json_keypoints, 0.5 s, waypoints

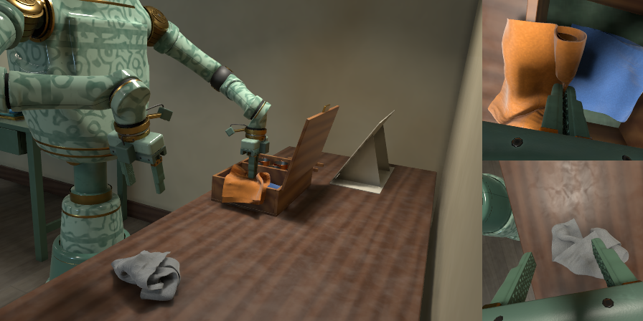R 395 -223 207, -1 29 -96, 100 0 -1, 69. L 427 276 104, 1 -1 -100, -1 100 -1, 3. Base. Camera 946 -898 516, -42 87 -28, 89 45 7
{"right": {"points": [397.0, -258.3, 321.2, 350.7, -223.2, 207.1, 440.1, -222.8, 206.0]}, "left": {"points": [426.1, 277.3, 223.6, 427.2, 287.2, 103.5, 427.4, 264.1, 103.8]}, "base": [0.0, 0.0, 0.000]}

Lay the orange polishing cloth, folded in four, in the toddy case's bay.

{"right": {"points": [397.1, -258.4, 321.2, 350.8, -223.2, 207.1, 440.2, -222.8, 206.0]}, "left": {"points": [426.9, 338.4, 182.4, 428.0, 346.9, 62.3, 428.3, 326.9, 62.6]}, "base": [0.1, 0.0, 0.000]}
